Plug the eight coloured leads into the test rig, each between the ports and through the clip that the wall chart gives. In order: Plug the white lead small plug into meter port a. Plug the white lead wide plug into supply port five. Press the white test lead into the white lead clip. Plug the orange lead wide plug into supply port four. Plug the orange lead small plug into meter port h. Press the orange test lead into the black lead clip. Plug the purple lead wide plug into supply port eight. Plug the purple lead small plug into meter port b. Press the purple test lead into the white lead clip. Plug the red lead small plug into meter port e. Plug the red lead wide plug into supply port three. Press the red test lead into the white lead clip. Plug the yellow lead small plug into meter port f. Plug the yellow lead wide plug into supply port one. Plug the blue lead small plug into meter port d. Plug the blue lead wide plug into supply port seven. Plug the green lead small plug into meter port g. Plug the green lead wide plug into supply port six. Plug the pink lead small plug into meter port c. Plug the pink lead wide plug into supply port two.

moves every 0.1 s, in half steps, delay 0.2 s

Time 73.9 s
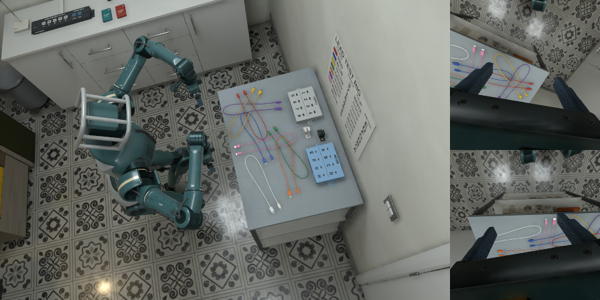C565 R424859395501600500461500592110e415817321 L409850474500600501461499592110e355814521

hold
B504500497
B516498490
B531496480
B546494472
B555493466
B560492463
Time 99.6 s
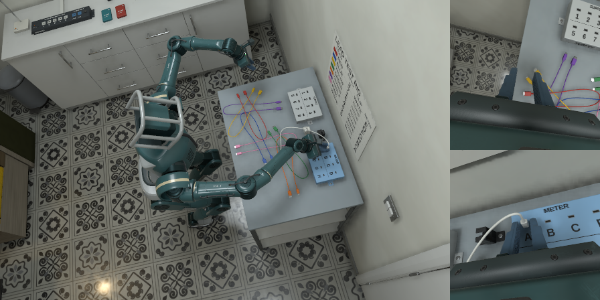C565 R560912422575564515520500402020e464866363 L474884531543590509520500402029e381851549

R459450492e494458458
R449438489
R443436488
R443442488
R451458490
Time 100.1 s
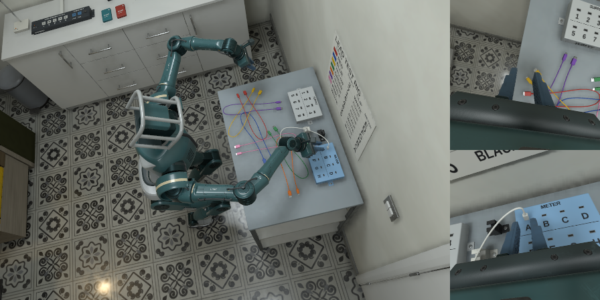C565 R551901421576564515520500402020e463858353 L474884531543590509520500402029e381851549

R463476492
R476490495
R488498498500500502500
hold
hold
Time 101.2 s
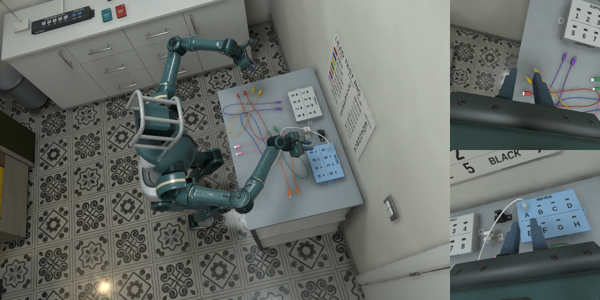C565 R540892417575564515520500402020e461852343 L474884530543590509520500402029e381851548

B500473499
B500478500
B501486500
hold
hold
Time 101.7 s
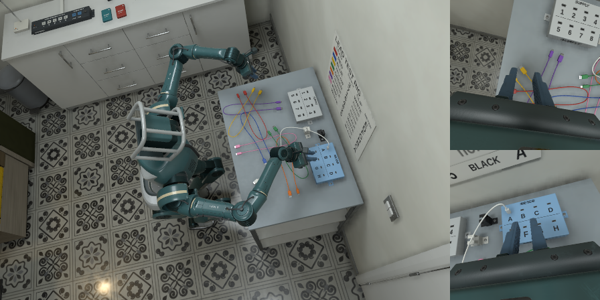C565 R543892403575564515520500402020e463852330 L477884517543590509520500402029e385851535

hold
hold
hold
hold
R495498487500500502505 L499502485497500504500
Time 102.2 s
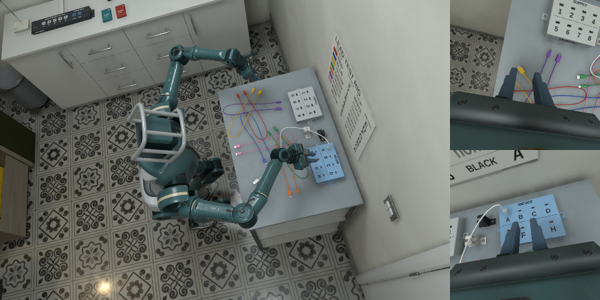C565 R543892403575564515520500402020e464852329 L478884516543590509520500402029e385851534

R486496469499500506500 L499506467496498507500
R475492444498500510500 L498508440493496513500
R465490423497500514500 L496512418490494518500
R455486401496500520500 L495516395485494523500
R448486385495500524500 L492520378484492527500
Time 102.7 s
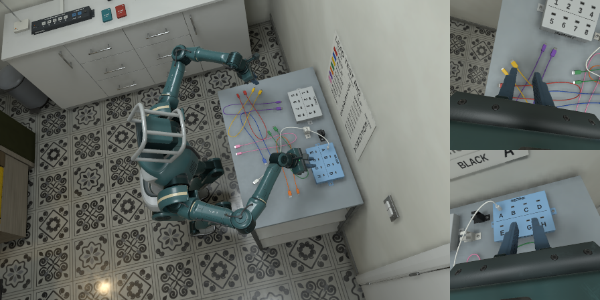C565 R539891394572568514520500402025e462851323 L478885507537593506522498403029e388850533

R443484378495500524500 L492520370484492529500e574474456
R443484378495500524500 L492518368484492529500
R443484378495500524500e438498424 L494516370484492529500
R445484381495500524500e438500432 L492518370483492531500
R449486392494500521500 L492518368485490532500
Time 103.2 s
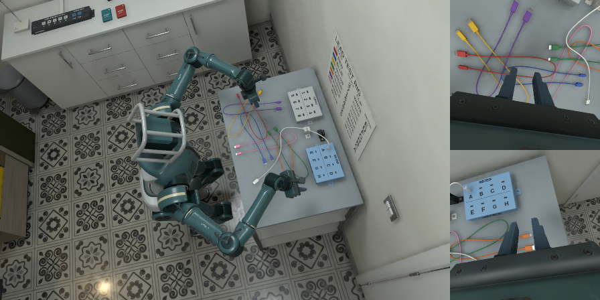C565 R525887365557581512520500402025e449850301 L476890475513599495531491405029e406845523

R456488407494500519500 L492518368485490532500
R468492434497500514500 L492518370485492532500
R480492457498500510500 L493516372488492530500
R490496478 L494514370488492530500
L492514370487492532500
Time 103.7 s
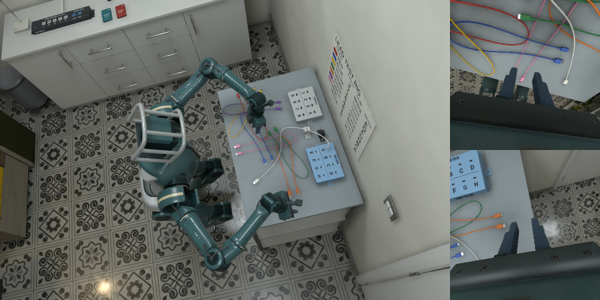C565 R514884342544589509520500402025e436852287 L474895441486597482541490410029e426845505

L492514370487492532500
L493516372490492531500
L494520380490492529500
L495528393490492527500
L495540413493494523500
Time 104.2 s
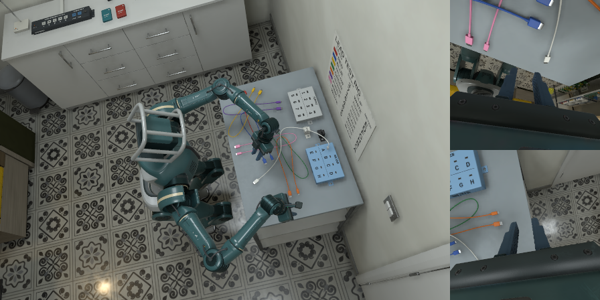C565 R514884340543590509520500402025e435852286 L473898408461588472550495414029e440851479

L496550432494496519500
L498552451495496513500
L501550467498498508500
L500538480499498504500
L500526488
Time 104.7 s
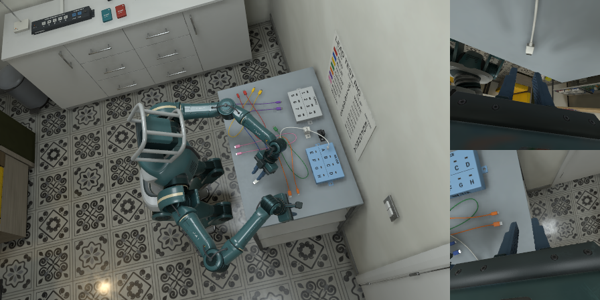C565 R514884340543590509520500402025e435852286 L472910389448578465555499416029e444863459

L501512494500498502500
L500504498
hold
hold
L499510504498496498500
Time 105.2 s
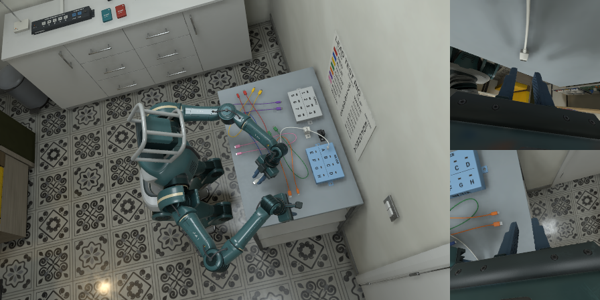C565 R514884340543590509520500402025e435852286 L472914386446576465555501417029e444867454

L500524508498490498500
L500536512500486500500
L500538510500488500500
L499530506500492500500
L501520504
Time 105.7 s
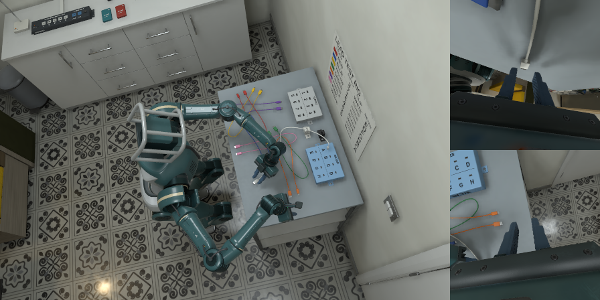C565 R514884340543590509520500402025e435852286 L472920388449577461561500421029e444869459

hold
L500504500
hold
L500500500500500500471
hold
hold
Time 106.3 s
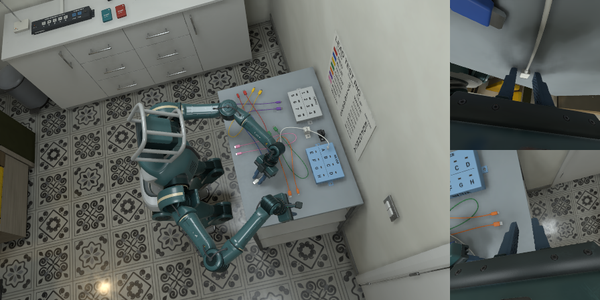C565 R514884340543590509520500402025e435852286 L472923389451577459563499422029e444871462

hold
hold
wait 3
L500492500500502498500
L500482500499502496500
L501462504500502490500
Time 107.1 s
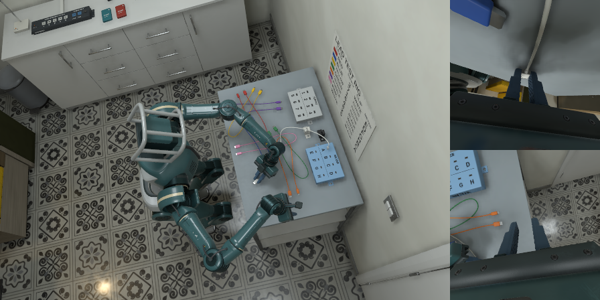C565 R514884340543590509520500402025e435852286 L472923389451577459563499422015e444871462

L503442513499504484500
L507420526500506478500
L510406539499508475500e491424545
L515400556500508471500e482422558
L518402573500508469500
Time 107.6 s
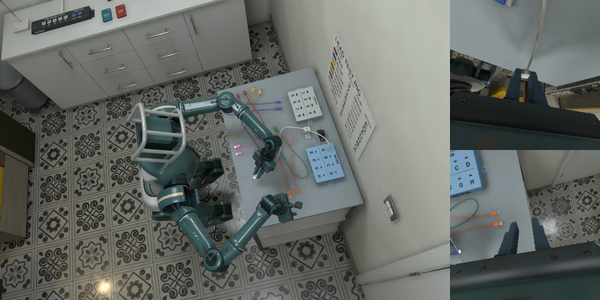C565 R514884340543590509520500402025e435852286 L473909392460583461559491420015e444863467

L520412592502510470500
L524422603502510468500
L528436612504510468500
L529442618504510468500
L530450622504512470500
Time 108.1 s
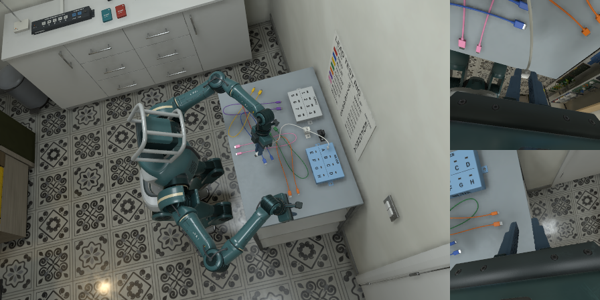C565 R514884340543590509520500402025e435852286 L478886414482592464548476416015e437846485

L532456625504510468500
L534462625506510469500
L536464626508510469500
L537468628508510469500
L539472628508510469500
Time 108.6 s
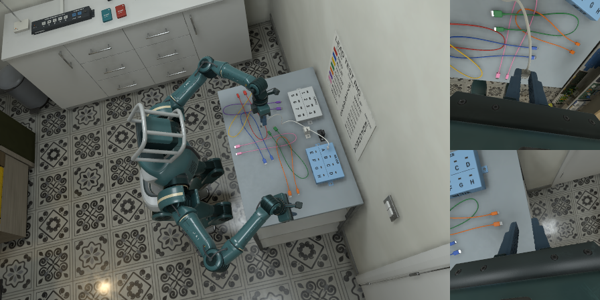C565 R514884340543590509520500402025e435852286 L486874447505595469532469410015e425841504

L539476630508510469500e459502543
L539478628510510469500
L541480629510510469500
L543482629510510469500
L545484632510508469500
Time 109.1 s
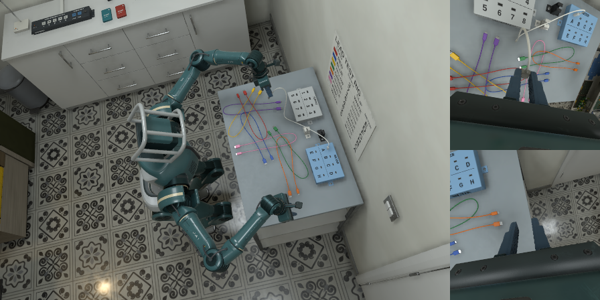C565 R514884340543590509520500402025e435852286 L496867480528593474514470406015e414842516

L545484632513508468500
L545486630513508468500
L547490628514508470500
L549492628514508470500
L550494626514508470500
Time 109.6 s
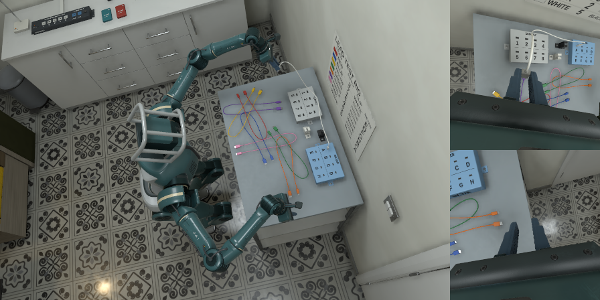C565 R514884340543590509520500402025e435852286 L507863514550584480499477403015e410845521

L544502613514508470500
L540510596516506471500
L531526570516504473500
L521540545513504476500
L514548523509504484500
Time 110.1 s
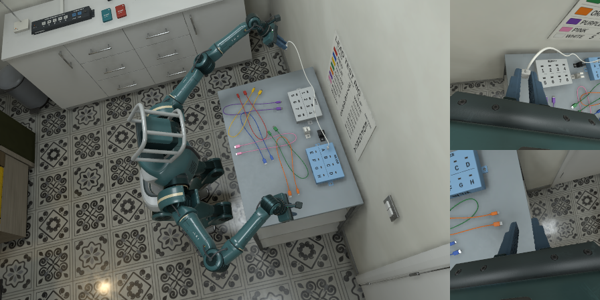C565 R514884340543590509520500402025e435852286 L517863543569571486488492401015e418848515

L507546507504502489500
L502536498
L498524498500500498500
L500512498
hold
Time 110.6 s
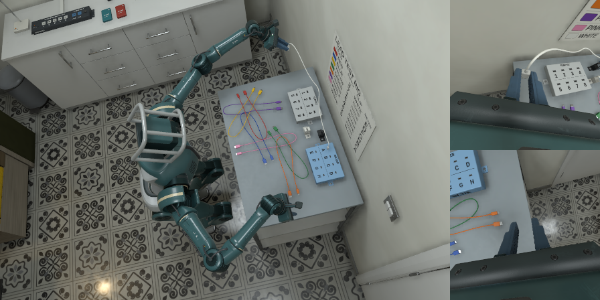C565 R514884340543590509520500402025e435852286 L520874548576564488485499401015e413857522

hold
hold
hold
hold
hold
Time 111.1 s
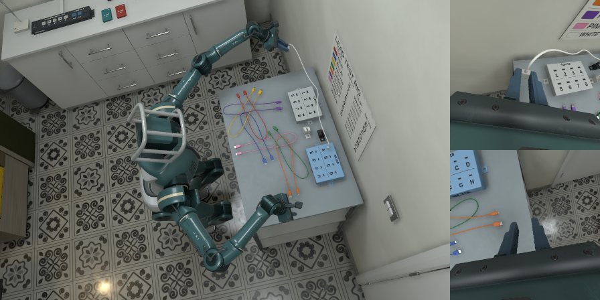C565 R514884340543590509520500402025e435852286 L520875547576564488485500401015e412858522

R504500511498494500493
R509502526496488497500
R516502550493478493500
R521504568492468488500
R527504587489460485500e539484539
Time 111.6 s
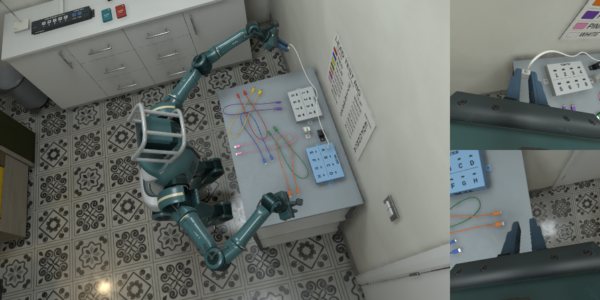C565 R515884343543590509525498403018e436852288 L520875547576564488485500401015e412858522

R533504599485456483500e545478550
R535502607483452482500
R535504609484452480500
R533504607484454480500
R533504607482456478500
